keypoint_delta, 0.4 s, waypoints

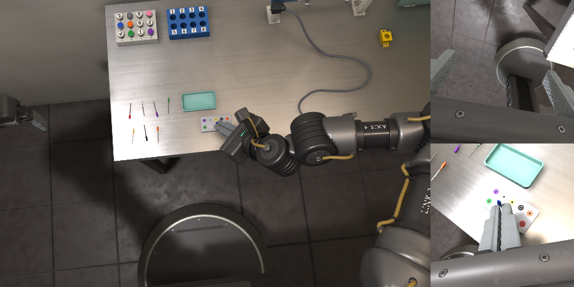R 26 874 191, -55 71 44, 63 0 78, 1. L -403 722 151, 1 100 -7, 98 0 19, 110. Camera 1744, 1 99 17, 100 -1 0

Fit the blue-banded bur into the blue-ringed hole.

R500507500497500497503500504 L500500500
